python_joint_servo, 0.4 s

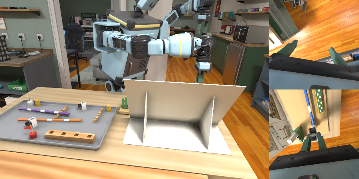R joints 105 16 -82 63 84 -95 12, 597 -107 1015, 0 0 -100, -58 81 0, 22. L joints 19 119 19 109 124 -97 26, 346 430 1230, 0 0 -100, 0 100 0, 110. Torso joints 472. Base. Camera 918 -953 1339, -62 67 -40, 73 68 1
right.servo_j([1.825, 0.271, -1.430, 1.104, 1.469, -1.655, 0.205])
right.gripper.move(0.022)
left.servo_j([0.330, 2.077, 0.323, 1.900, 2.166, -1.698, 0.447])
left.gripper.move(0.110)
torso.move(0.472)
base.move(0.000, 0.000, 0.000)

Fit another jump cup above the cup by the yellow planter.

right.servo_j([1.803, 0.274, -1.438, 1.112, 1.456, -1.644, 0.209])
right.gripper.move(0.000)
